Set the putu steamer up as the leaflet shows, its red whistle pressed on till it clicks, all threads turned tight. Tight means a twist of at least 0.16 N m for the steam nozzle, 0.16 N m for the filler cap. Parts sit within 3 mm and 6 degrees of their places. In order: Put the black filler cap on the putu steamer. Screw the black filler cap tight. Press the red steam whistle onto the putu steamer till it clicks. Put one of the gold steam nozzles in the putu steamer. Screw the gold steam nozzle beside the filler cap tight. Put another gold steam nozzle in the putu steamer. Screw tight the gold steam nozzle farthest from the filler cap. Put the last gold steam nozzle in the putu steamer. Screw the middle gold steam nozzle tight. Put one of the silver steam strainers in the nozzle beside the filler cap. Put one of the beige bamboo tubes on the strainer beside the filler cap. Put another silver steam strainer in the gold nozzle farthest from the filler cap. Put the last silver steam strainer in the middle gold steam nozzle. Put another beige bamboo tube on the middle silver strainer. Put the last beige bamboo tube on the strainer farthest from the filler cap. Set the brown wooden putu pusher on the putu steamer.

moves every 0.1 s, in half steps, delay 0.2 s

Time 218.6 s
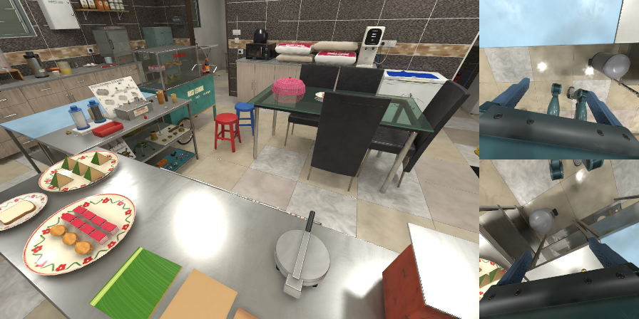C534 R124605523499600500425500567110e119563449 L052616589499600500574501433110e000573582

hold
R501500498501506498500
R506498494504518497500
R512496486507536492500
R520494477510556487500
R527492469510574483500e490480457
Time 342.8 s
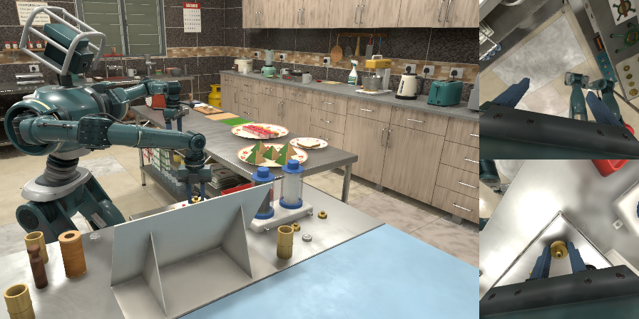C520 R467637521499600500598501478032e407564480 L429615644500600500478500402110e387568705

R500500500500622496500e500488502
R500500500500622498500
R500500500500622498500
R500500500500624498500e500482506
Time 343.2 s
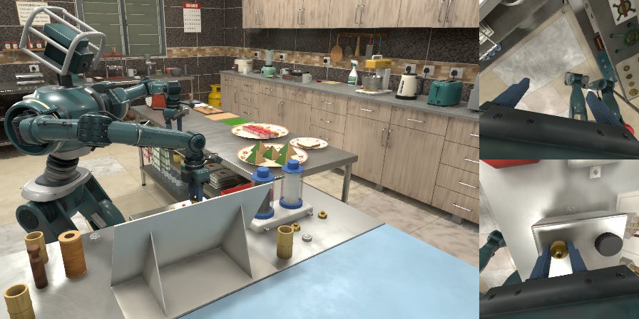C520 R467637521499600500544501410032e407562480 L429615644500600500478500402110e387568705

R500500500500622498500
R500500500500622498500
R500500500500622498500
R500500500500622498500
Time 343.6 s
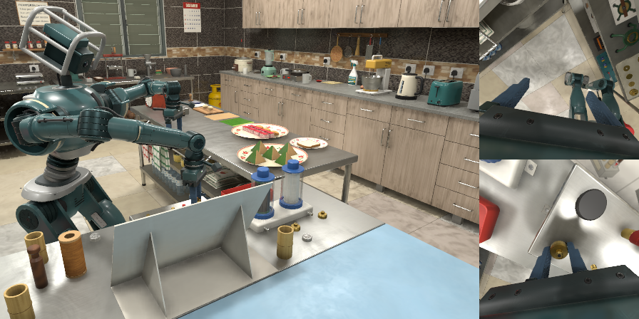C520 R467637521500600500457500410032e407559481 L429615644500600500478500402110e387568705

R500500500502622498500
R500500500502622498500
R502500500502624496500e500478510
R502500500500624496500
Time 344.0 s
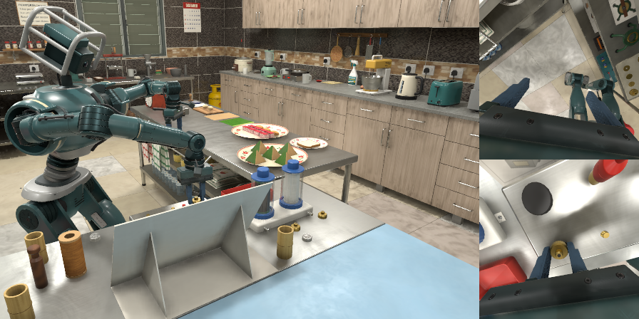C520 R467638521499600500403499477032e408557483 L429615644500600500478500402110e387568705

R502500500500622496500
R502500500500614496510
R502498500500572496509
R502498500500526498500
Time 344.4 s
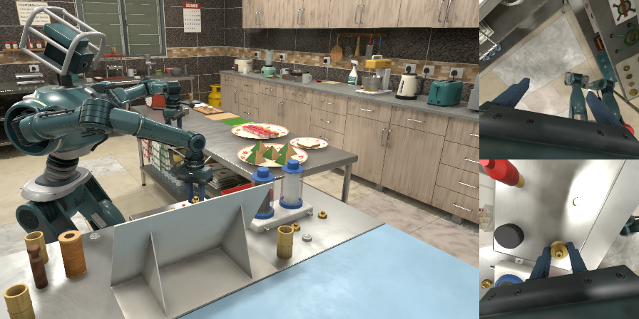C520 R467638521499600500420499560033e408553485 L429615644500600500478500402110e387568705

R500500498
R500502498500492500500
R500500500500450500500
R500500500498406500500
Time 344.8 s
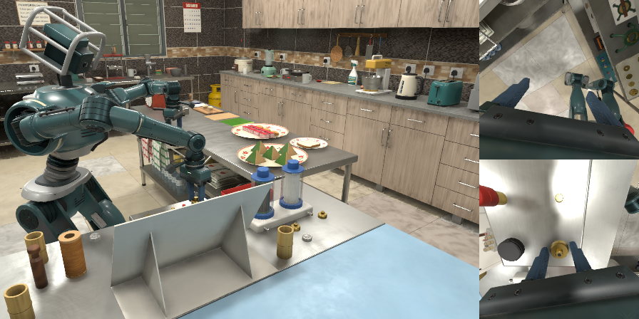C520 R467638521500600500427500568041e408553485 L429615644500600500478500402110e387568705

R500500500498382500500
R498502500498378502500
R498500500498378502500
R500500500500378502500
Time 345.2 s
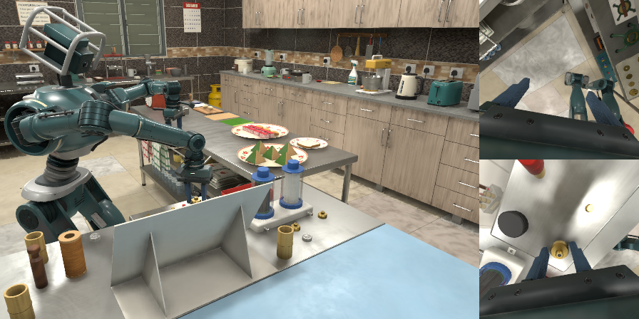C520 R467638521500600500400500497041e408556483 L429615644500600500478500402110e387568705

R500500500500378502500
R500500500500378500500e500506496
R500502500498378500500
R500500500498378500500
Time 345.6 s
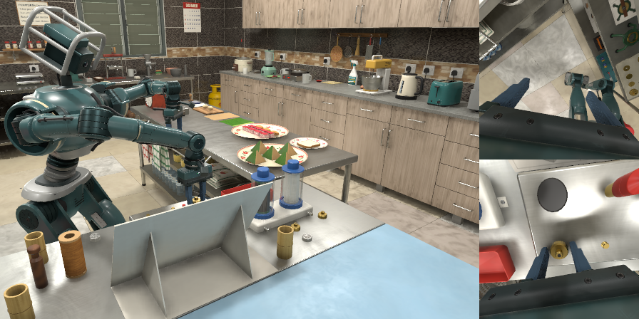C520 R467638521500600500440500420041e407559481 L429615644500600500478500402110e387568705

R500500500498378502500
R500500500500378502500
R500502500500378502500
R500500500500378500500
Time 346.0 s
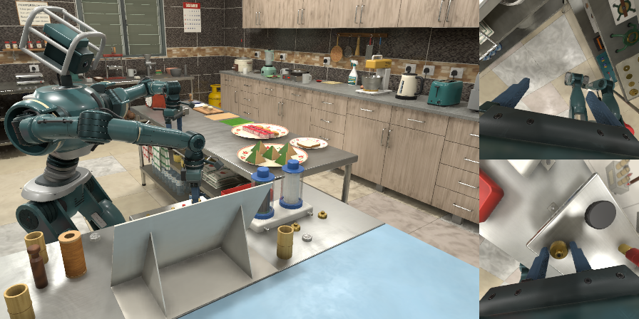C520 R467638521500600500526500403041e407562480 L429615644500600500478500402110e386568705

R500500500498378500500
R500500500498378502500
R500500500498378502500e500502500
R500500502500378502500
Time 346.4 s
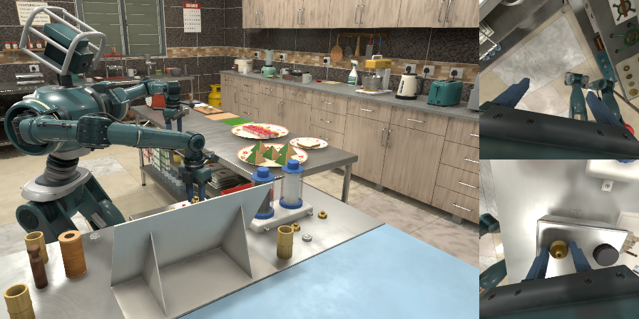C520 R467638521500600500591500459041e407564479 L429615644500600500478500402110e386568705

R500500502500378502500
R500502500500380502500
R500502498498380500500
R500500500498386500500
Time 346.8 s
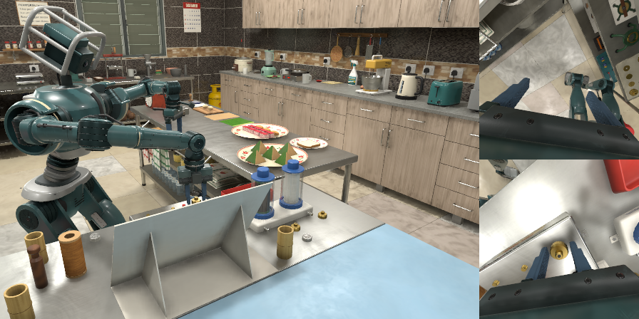C520 R467638521500600500589500546041e407566479 L429615644500600500478500402110e386568705

R500500502500426502500
R500500500
R500500500500496500500
hold
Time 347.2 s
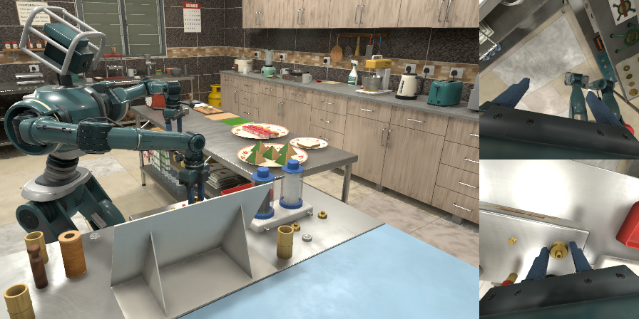C520 R467638521500600500551500586041e407567478 L429615644500600500478500402110e386568705

R500500500500500500480
hold
hold
hold
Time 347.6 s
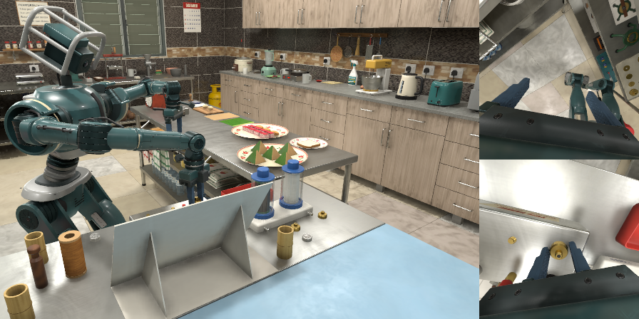C520 R467638521500600500551500586033e407567478 L429615644500600500478500402110e386568705

R500500500500510500500
R500500500500550498500
R500500500500594498500e502488504
R500500500502618498500
